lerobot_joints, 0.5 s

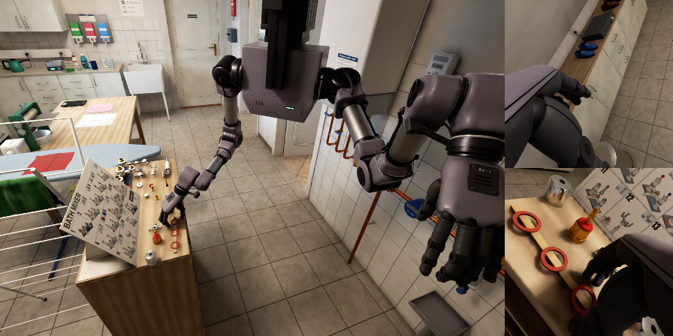R joints -18 4 99 -18 -50 38, 368 -340 20, -1 0 -100, 88 -47 -1, 50, tips 15 14 124, 23 80 125, 5 80 125, -11 40 66, -27 38 60. L joints 57 26 95 27 -115 3, 593 425 530, 0 0 -100, -100 0 0, 96, tips 15 12 123, 26 -105 124, 5 -106 125, -16 -106 122, -40 -102 103. Torso joints 765. Base. Camera 933 256 831, -77 -31 -57, -39 92 3
{"right_j1.pos": -17.5, "right_j2.pos": 4.2, "right_j3.pos": 98.5, "right_j4.pos": -17.8, "right_j5.pos": -50.0, "right_j6.pos": 38.2, "right_grip.pos": 52, "right_thumb_x.pos": 14.7, "right_thumb_y.pos": 14.3, "right_thumb_z.pos": 124.2, "right_index_x.pos": 23.5, "right_index_y.pos": 79.8, "right_index_z.pos": 125.3, "right_middle_x.pos": 5.0, "right_middle_y.pos": 79.5, "right_middle_z.pos": 125.2, "right_ring_x.pos": -11.3, "right_ring_y.pos": 40.0, "right_ring_z.pos": 66.4, "right_little_x.pos": -27.1, "right_little_y.pos": 37.8, "right_little_z.pos": 59.5, "left_j1.pos": 57.0, "left_j2.pos": 26.4, "left_j3.pos": 95.2, "left_j4.pos": 27.4, "left_j5.pos": -114.5, "left_j6.pos": 2.5, "left_grip.pos": 100, "left_thumb_x.pos": 15.0, "left_thumb_y.pos": 12.0, "left_thumb_z.pos": 123.1, "left_index_x.pos": 25.9, "left_index_y.pos": -105.4, "left_index_z.pos": 124.4, "left_middle_x.pos": 5.0, "left_middle_y.pos": -106.2, "left_middle_z.pos": 125.3, "left_ring_x.pos": -16.1, "left_ring_y.pos": -106.3, "left_ring_z.pos": 121.7, "left_little_x.pos": -39.7, "left_little_y.pos": -102.0, "left_little_z.pos": 103.2, "t1.pos": 764.5, "forward.pos": 0.0, "left.pos": 0.0, "turn_left.pos": 0.0}

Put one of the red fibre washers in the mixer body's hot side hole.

{"right_j1.pos": -17.5, "right_j2.pos": 4.3, "right_j3.pos": 97.7, "right_j4.pos": -18.0, "right_j5.pos": -49.1, "right_j6.pos": 38.6, "right_grip.pos": 53, "right_thumb_x.pos": 14.3, "right_thumb_y.pos": 14.0, "right_thumb_z.pos": 124.4, "right_index_x.pos": 23.4, "right_index_y.pos": 79.6, "right_index_z.pos": 125.0, "right_middle_x.pos": 5.0, "right_middle_y.pos": 79.9, "right_middle_z.pos": 125.3, "right_ring_x.pos": -11.3, "right_ring_y.pos": 40.0, "right_ring_z.pos": 66.6, "right_little_x.pos": -27.0, "right_little_y.pos": 37.8, "right_little_z.pos": 59.4, "left_j1.pos": 57.0, "left_j2.pos": 26.4, "left_j3.pos": 95.1, "left_j4.pos": 27.4, "left_j5.pos": -114.6, "left_j6.pos": 2.5, "left_grip.pos": 100, "left_thumb_x.pos": 15.0, "left_thumb_y.pos": 11.9, "left_thumb_z.pos": 123.1, "left_index_x.pos": 25.9, "left_index_y.pos": -105.4, "left_index_z.pos": 124.4, "left_middle_x.pos": 5.0, "left_middle_y.pos": -106.2, "left_middle_z.pos": 125.3, "left_ring_x.pos": -16.1, "left_ring_y.pos": -106.3, "left_ring_z.pos": 121.7, "left_little_x.pos": -39.7, "left_little_y.pos": -102.0, "left_little_z.pos": 103.2, "t1.pos": 764.4, "forward.pos": 0.0, "left.pos": -0.1, "turn_left.pos": 0.0}
